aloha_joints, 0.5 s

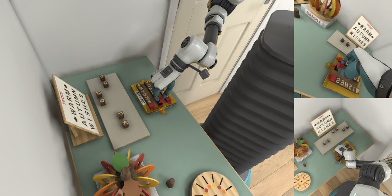R joints -38 30 120 -7 -55 57, 262 -374 58, 1 0 -100, 87 -49 0, 7, tips 16 32 124, 15 61 125, 7 45 62, -10 43 56, -22 42 51. Torso joints 438. Base. Camera 686 -211 597, -56 -29 -78, -55 83 8
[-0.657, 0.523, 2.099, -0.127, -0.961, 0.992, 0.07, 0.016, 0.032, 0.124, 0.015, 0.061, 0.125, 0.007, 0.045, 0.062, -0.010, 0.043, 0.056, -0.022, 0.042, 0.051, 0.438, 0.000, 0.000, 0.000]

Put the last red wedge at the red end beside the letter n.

[-0.679, 0.558, 2.100, -0.098, -0.938, 1.049, 0.00, 0.016, 0.043, 0.121, 0.018, 0.050, 0.122, 0.007, 0.045, 0.062, -0.010, 0.043, 0.056, -0.022, 0.042, 0.051, 0.438, 0.000, 0.000, 0.000]
